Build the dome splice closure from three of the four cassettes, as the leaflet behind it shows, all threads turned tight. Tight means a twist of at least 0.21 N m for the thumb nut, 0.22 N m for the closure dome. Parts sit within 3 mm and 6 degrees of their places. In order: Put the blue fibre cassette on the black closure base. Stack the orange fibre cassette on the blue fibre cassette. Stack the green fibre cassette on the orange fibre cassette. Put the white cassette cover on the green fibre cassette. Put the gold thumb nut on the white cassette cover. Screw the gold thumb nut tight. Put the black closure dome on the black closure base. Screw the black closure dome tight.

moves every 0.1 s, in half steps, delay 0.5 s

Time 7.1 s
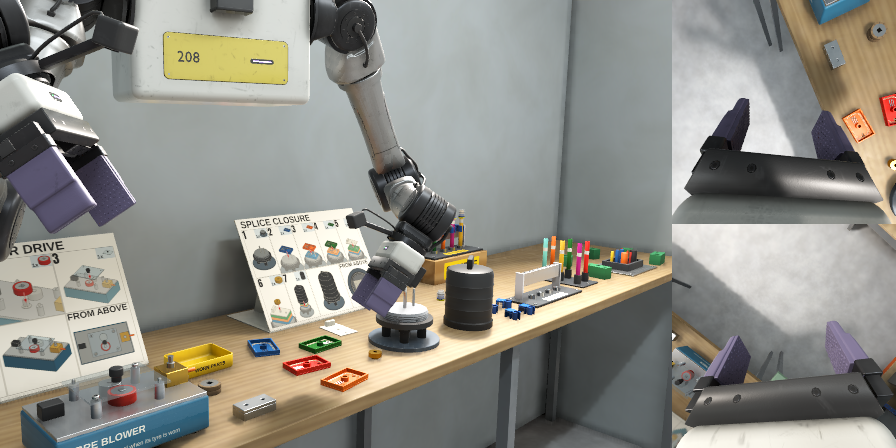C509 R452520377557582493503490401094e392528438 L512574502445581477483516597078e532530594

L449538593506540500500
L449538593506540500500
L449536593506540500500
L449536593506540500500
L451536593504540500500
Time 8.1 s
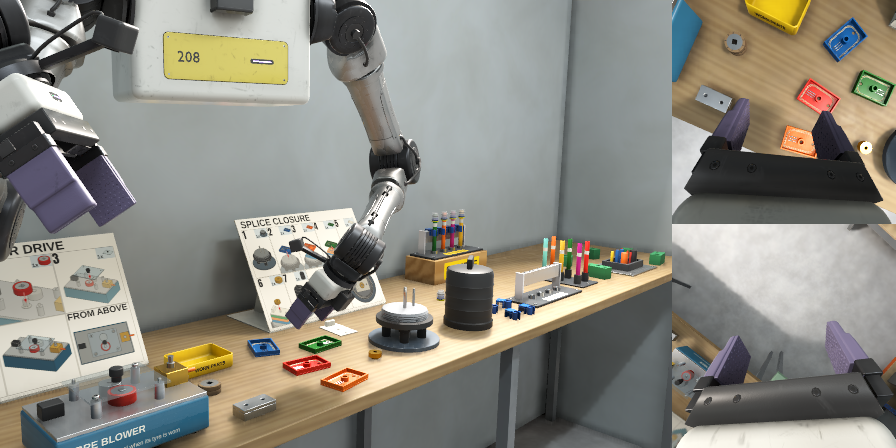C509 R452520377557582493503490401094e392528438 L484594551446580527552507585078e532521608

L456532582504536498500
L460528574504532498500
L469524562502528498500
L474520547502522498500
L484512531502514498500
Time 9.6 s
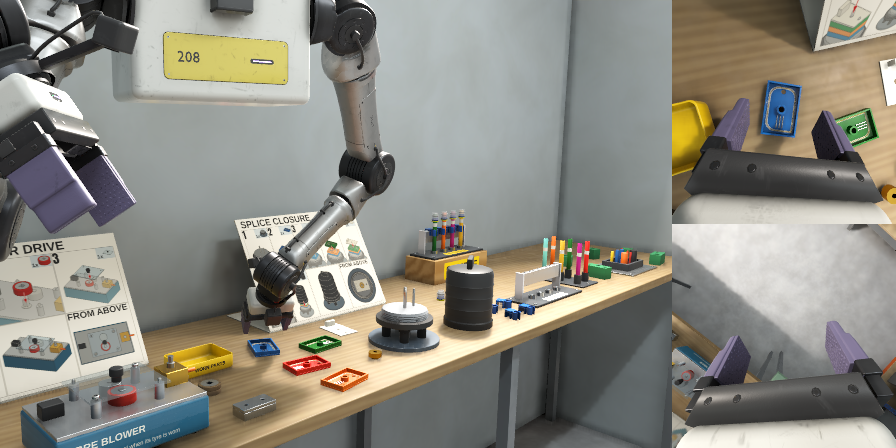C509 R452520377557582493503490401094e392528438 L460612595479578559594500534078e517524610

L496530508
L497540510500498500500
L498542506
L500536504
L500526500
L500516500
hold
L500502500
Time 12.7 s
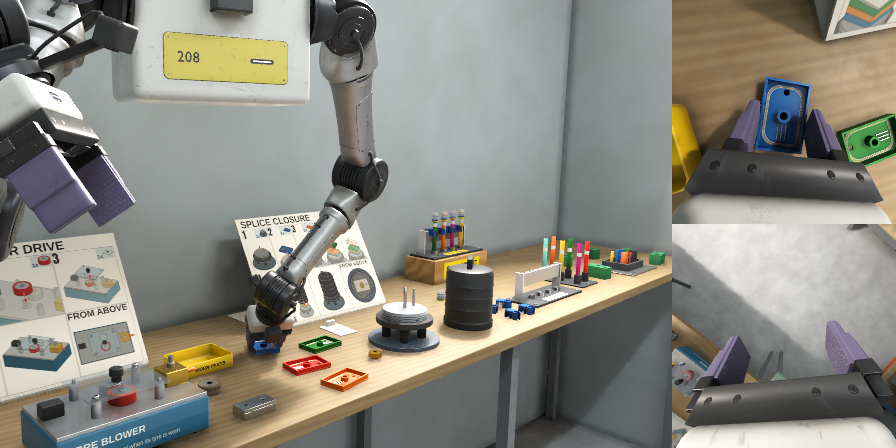C509 R452520377557582493503490401094e392528438 L460621597478578559594500534056e513527607

L577444520502540500500
L581452518500540500500
L587460519500538500500
L589468521500538500500
L593476521500538498500e565462489
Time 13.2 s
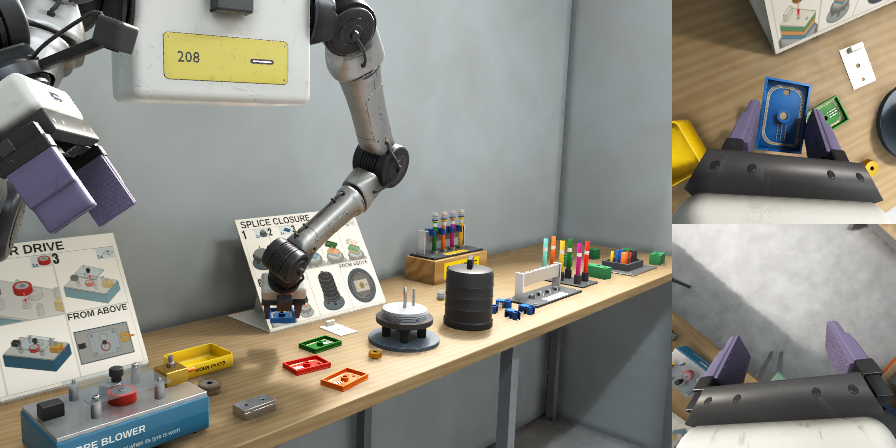C509 R452520377557582493503490401094e392528438 L472604600493578562599500511056e526519613

L595480521502538498500
L599488521502538500500
L601494523500538500500
L601498523500538500500
L601498521500538500500
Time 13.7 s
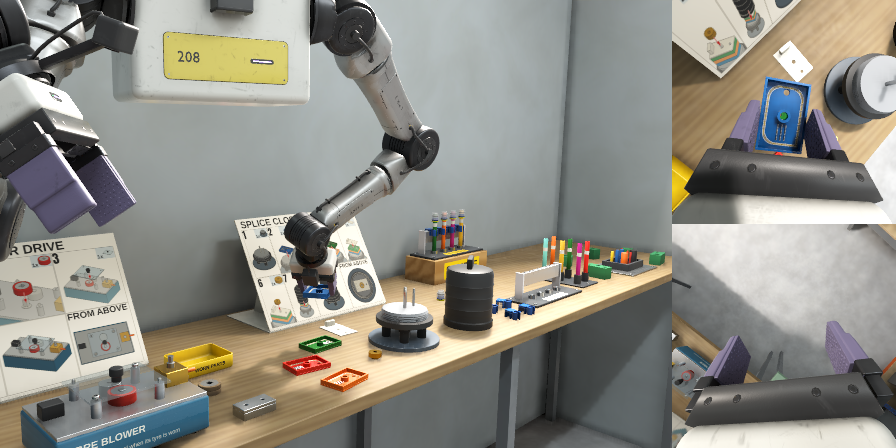C509 R452520377557582493503490401094e392528438 L493592605514578561597500477056e543509613

L591500519500534500500
L581500518500530500500
L567500515500524500500
L551500509500518500500
L534500506500512500500
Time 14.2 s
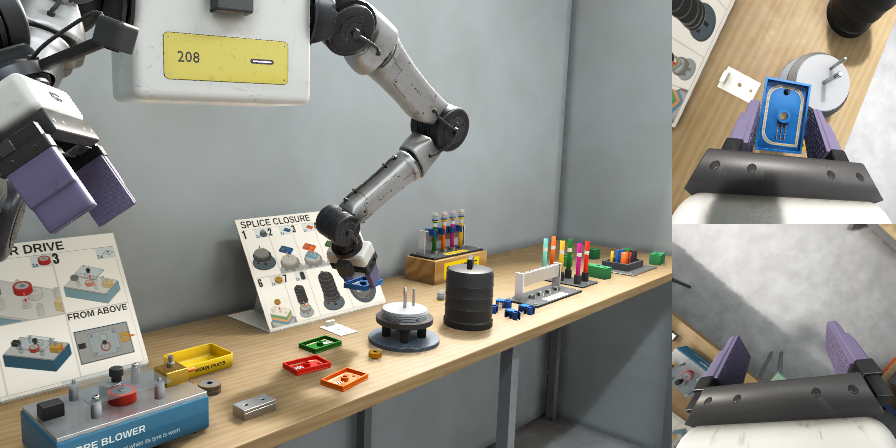C509 R452520377557582493503490401094e392528438 L519589611535578553584500445056e558498610

L520500505500508500500
hold
hold
L500500500
hold
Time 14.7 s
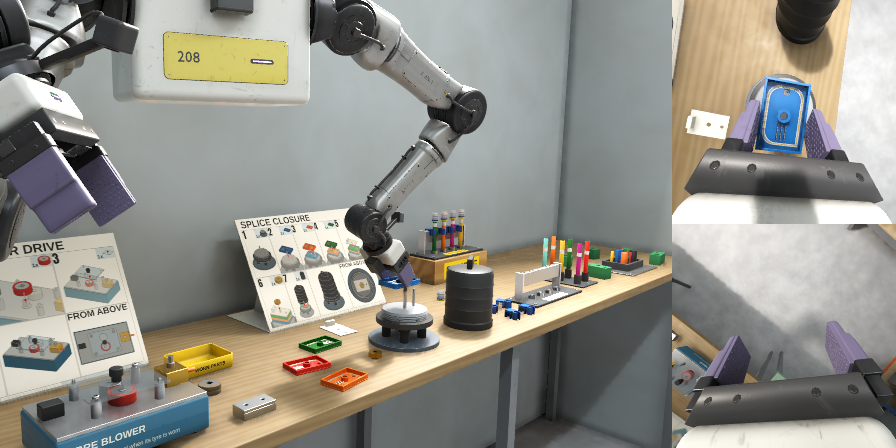C509 R452520377557582493503490401094e392528438 L538589615546578543567500426056e566489608

hold
hold
hold
hold
hold
hold
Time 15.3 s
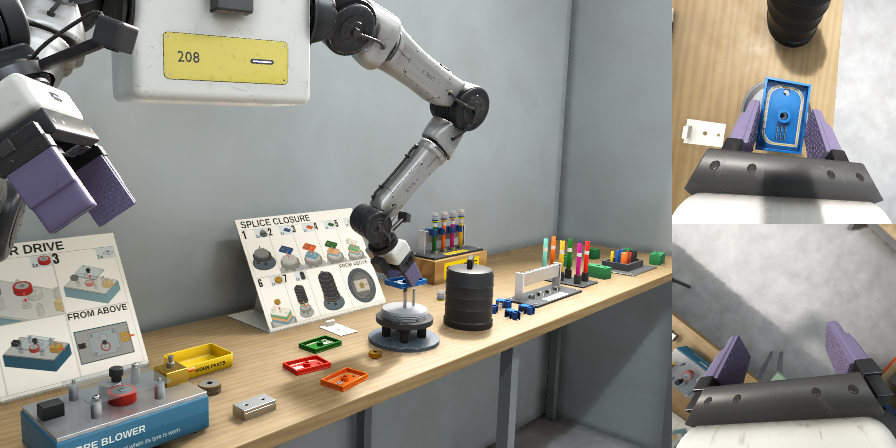C509 R452520377557582493503490401094e392528438 L541589616548578541565500424056e567488608

L498504500
L498508500
L498510500
L500510500
L500510500
L500512500
L500512500
L500512500
L500512500
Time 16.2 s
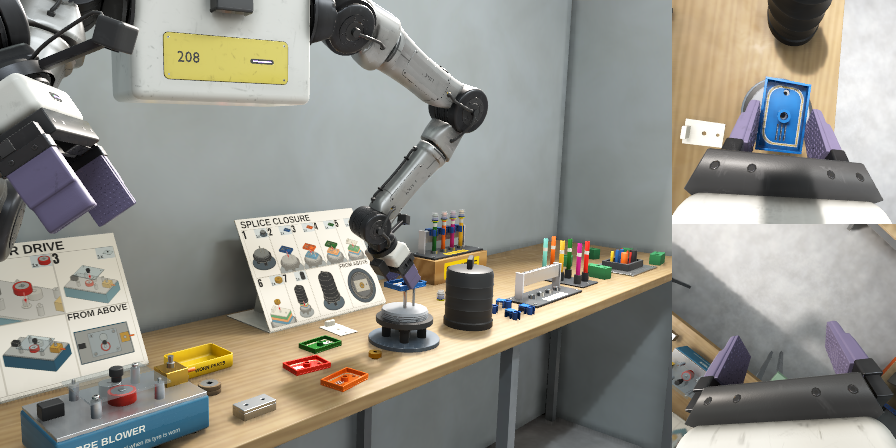C509 R452520377557582493503490401094e392528438 L541590616548578541565500424056e566489608

L500512500
L500512500
L500512500
L500512498
L500512498
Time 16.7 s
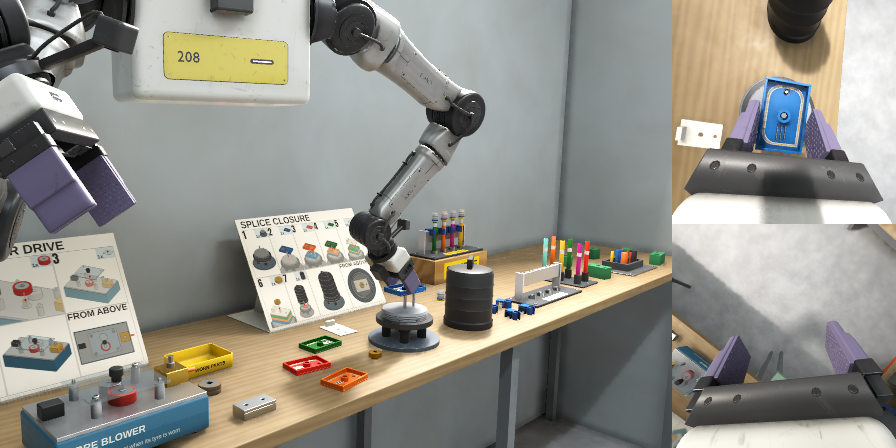C509 R452520377557582493503490401094e392528438 L541593616548578541565500424056e565491608

L500512500
L500510500
L500510500
L500512500
L500512500
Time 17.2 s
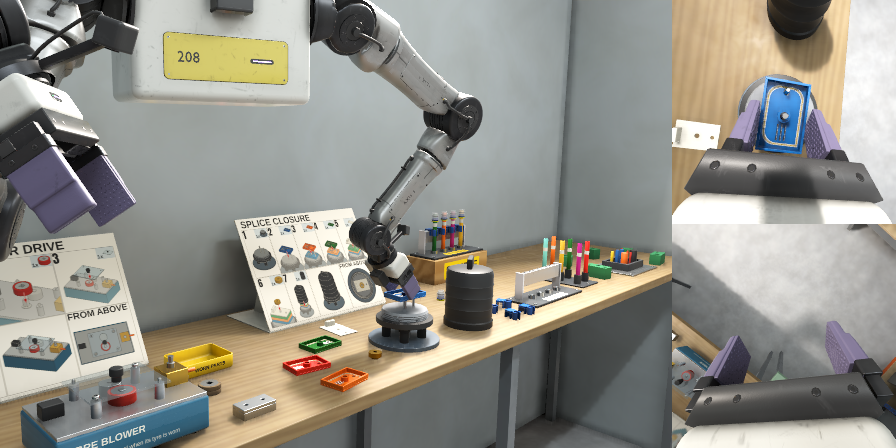C509 R452520377557582493503490401094e392528438 L541597616548578541565500424056e564493608

L500512500
L500512500
L500512500
L500510500
L500508500
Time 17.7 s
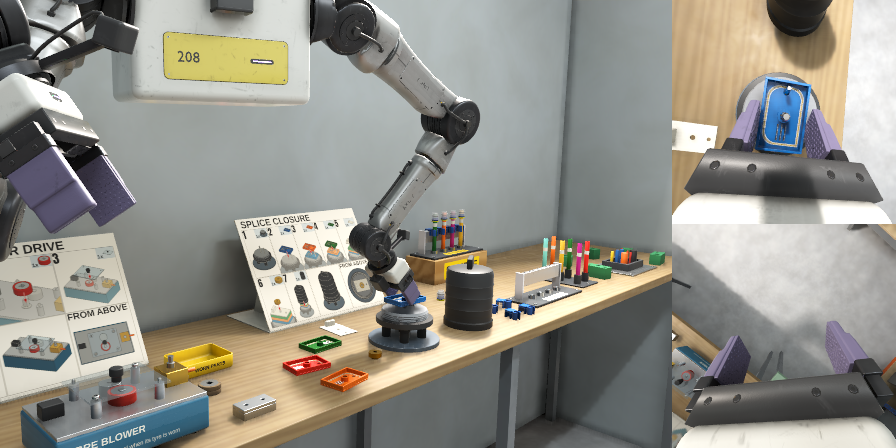C509 R452520377557582493503490401094e392528438 L541600616548578541565500424056e562495608

hold
hold
hold
L500500500500500500515
hold
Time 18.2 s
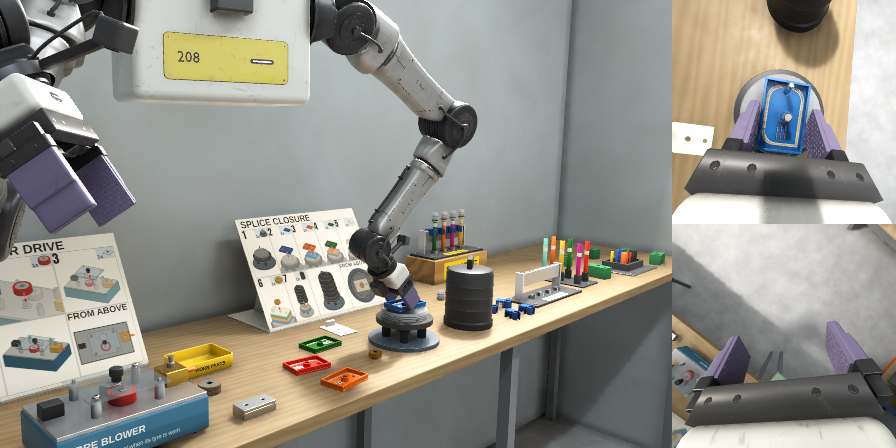C509 R452520377557582493503490401094e392528438 L541602616548578541565500424056e561497608

hold
hold
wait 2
L500496500
L500486500
L498476496500500500507
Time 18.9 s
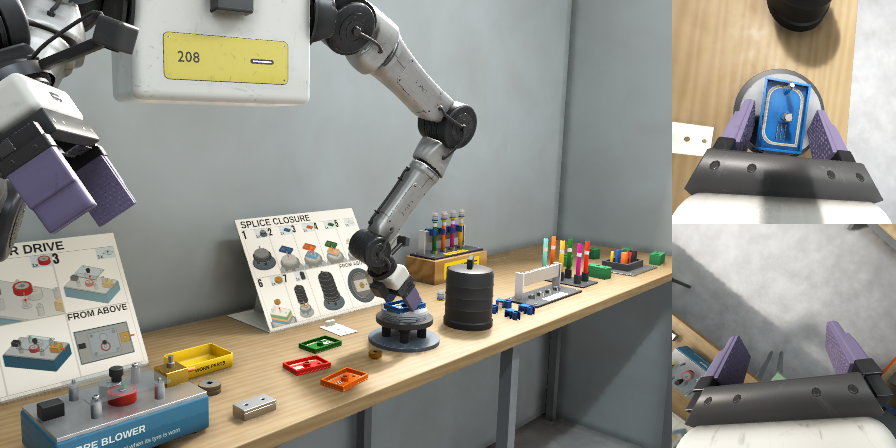C509 R452520377557582493503490401094e392528438 L541603616548578541565500424070e561498608

L489468483500498500500
L478470461498496500500
L463492436498494500500
L452514416498492500500
L445526407500492502500
L447526407500492502500e468566472
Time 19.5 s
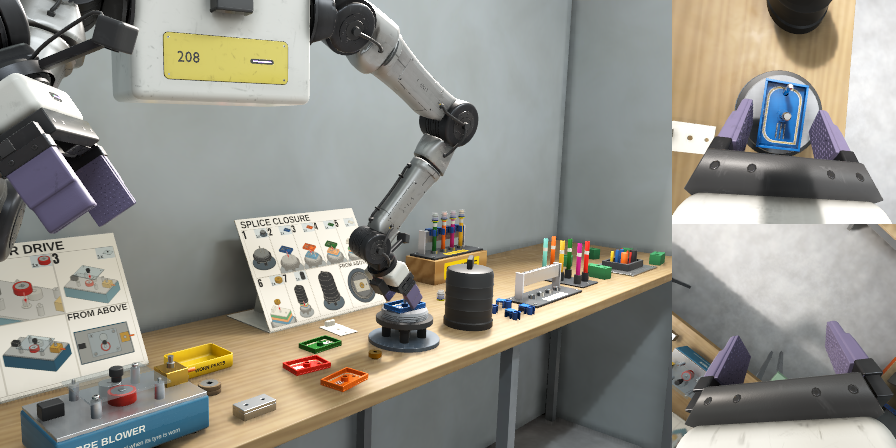C509 R452520377557582493503490401094e392528438 L541600616548578541565500424071e562496608

L449526407498492500500
L447526407498492500500
L445526409498492502500
L447524409498492502500
L447524409498492502500
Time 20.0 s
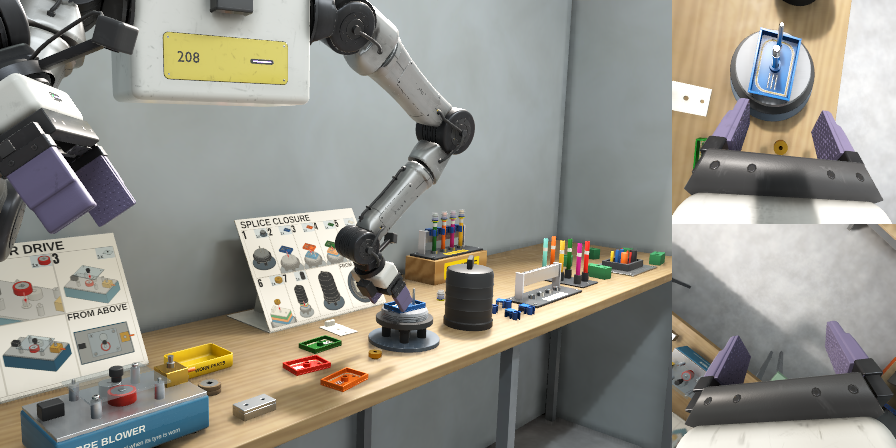C509 R452520377557582493503490401094e392528438 L531599599545578543569500428078e559503606

L449524411498492502500
L454522418498492500500
L460518430500492500500
L469514446
L476512457498496502500
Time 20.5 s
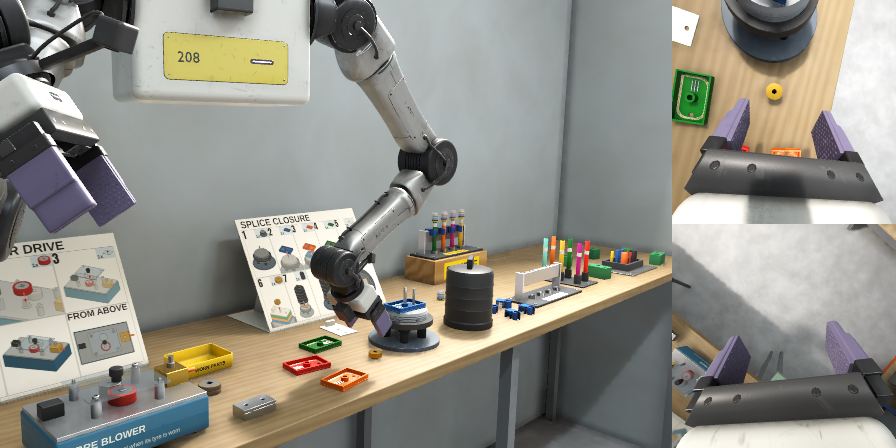C509 R452520377557582493503490401094e392529438 L517606575541579545574500433078e548520597

L485508473
L489504485
L496502494
hold
hold
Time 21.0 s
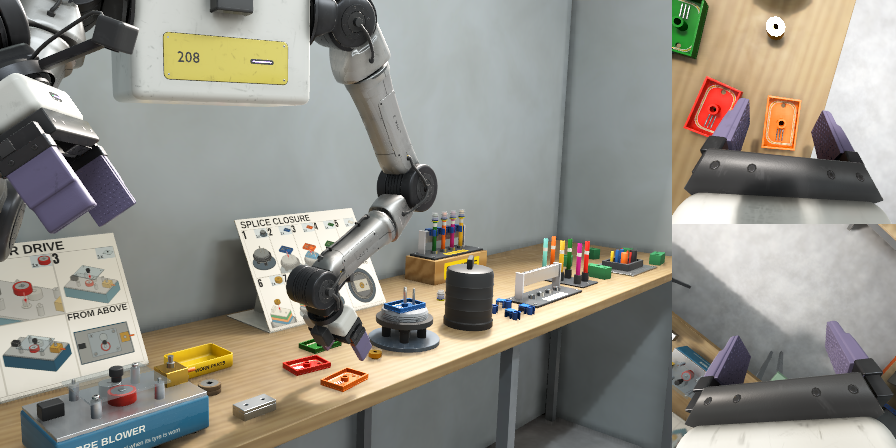C509 R452520377557582493503490401094e392529438 L506611555537580547578500438078e537533585

hold
hold
hold
hold
L502506502
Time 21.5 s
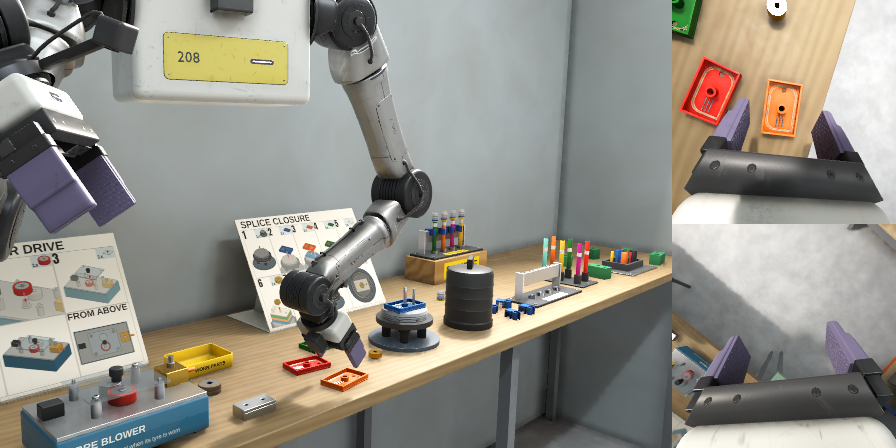C509 R452520377557582493503490401094e392529438 L504612551536581547579500439078e534535583

L504516504
L506530506
L506540506500498500500
L504542504
L502536502
L500526502
L500516500
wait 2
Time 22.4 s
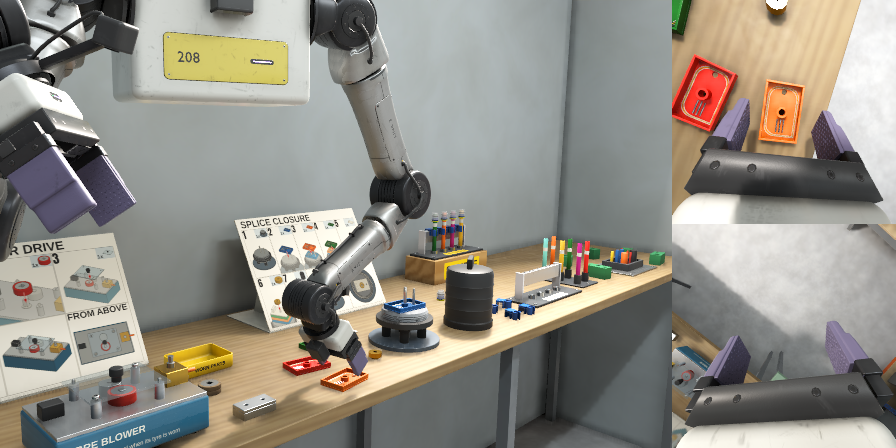C509 R452520377557582493503490401094e392529438 L505618552536580547579500439078e533536582

hold
L500500502500500500472
hold
hold
hold
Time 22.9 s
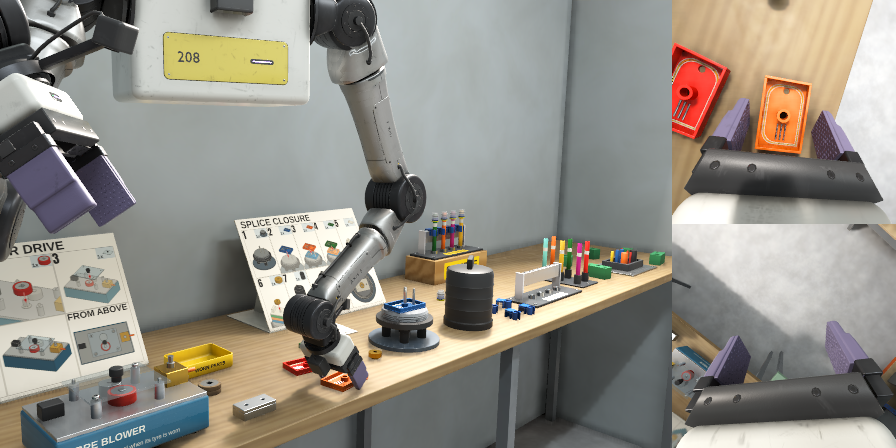C509 R452520377557582493503490401094e392529438 L505624552536581547579500439078e531537580

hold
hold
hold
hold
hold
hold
